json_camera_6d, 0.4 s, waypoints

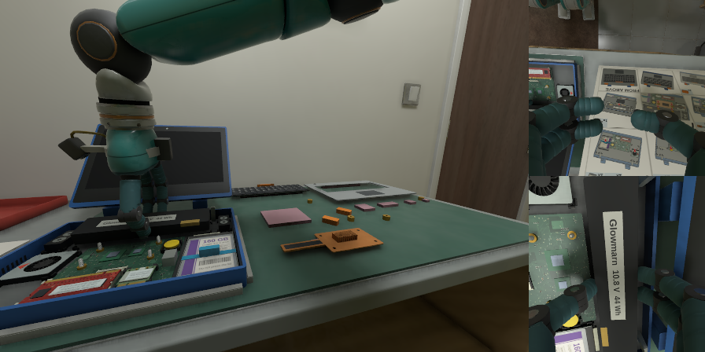R -191 70 293, -7 93 36, -25 -37 89, 37, tips 0 -27 145, 12 27 146, -12 26 147. L -400 -98 68, -1 98 18, -97 4 -25, 24, tips 0 22 129, 12 -20 131, -12 -20 130. Base. Camera 164, 0 -98 -18
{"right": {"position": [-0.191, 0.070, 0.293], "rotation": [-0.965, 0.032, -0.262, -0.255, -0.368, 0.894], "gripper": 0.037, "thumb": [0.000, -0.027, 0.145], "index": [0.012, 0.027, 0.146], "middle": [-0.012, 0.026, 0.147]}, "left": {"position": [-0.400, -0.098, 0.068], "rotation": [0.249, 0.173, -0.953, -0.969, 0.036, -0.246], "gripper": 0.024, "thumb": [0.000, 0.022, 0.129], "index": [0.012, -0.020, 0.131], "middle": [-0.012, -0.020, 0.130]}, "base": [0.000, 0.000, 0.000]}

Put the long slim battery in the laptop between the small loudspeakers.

{"right": {"position": [-0.191, 0.074, 0.294], "rotation": [-0.965, 0.032, -0.262, -0.255, -0.369, 0.894], "gripper": 0.022, "thumb": [0.000, -0.019, 0.143], "index": [0.012, 0.021, 0.145], "middle": [-0.012, 0.019, 0.146]}, "left": {"position": [-0.400, -0.098, 0.067], "rotation": [0.249, 0.173, -0.953, -0.969, 0.036, -0.246], "gripper": 0.024, "thumb": [0.000, 0.022, 0.129], "index": [0.012, -0.020, 0.131], "middle": [-0.012, -0.020, 0.131]}, "base": [0.000, 0.000, 0.000]}
